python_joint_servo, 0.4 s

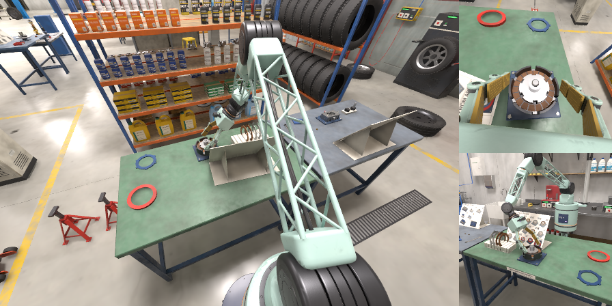R joints 14 62 84 54 54 -136, 931 -3 950, 10 65 -76, 99 -16 -1, 140. Torso joints 280. Base. Camera 56 179 1712, 66 -27 -71, -38 -93 0
arm.servo_j([0.250, 1.085, 1.465, 0.941, 0.939, -2.375])
arm.gripper.move(0.140)
torso.move(0.280)
base.move(0.000, 0.000, 0.000)

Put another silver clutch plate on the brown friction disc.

arm.servo_j([0.254, 1.047, 1.477, 0.928, 0.949, -2.372])
arm.gripper.move(0.146)
